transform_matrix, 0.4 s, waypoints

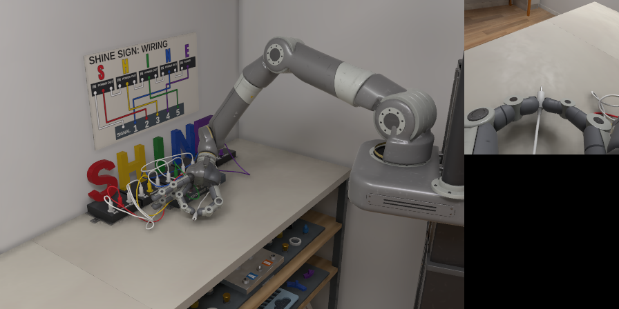R 622 29 35, -12 81 -57, 94 27 18, 4, tips 0 -16 159, 30 126 155, 0 11 162, -30 126 156. Base. Camera 57 1248 804, 31 -86 -40, -94 -34 -1
matrix: -0.306 0.944 -0.125 0.622 0.514 0.274 0.813 0.029 0.801 0.185 -0.569 0.035; gripper: 0.004; thumb: 0.000 -0.016 0.159; index: 0.030 0.126 0.155; middle: 0.000 0.011 0.162; ring: -0.030 0.126 0.156
base: 0.000 0.000 0.000

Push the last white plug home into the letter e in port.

matrix: -0.136 0.987 0.082 0.600 0.794 0.059 0.605 -0.018 0.593 0.147 -0.792 0.162; gripper: 0.000; thumb: 0.000 0.009 0.140; index: 0.030 0.126 0.156; middle: 0.000 -0.027 0.129; ring: -0.030 0.127 0.156
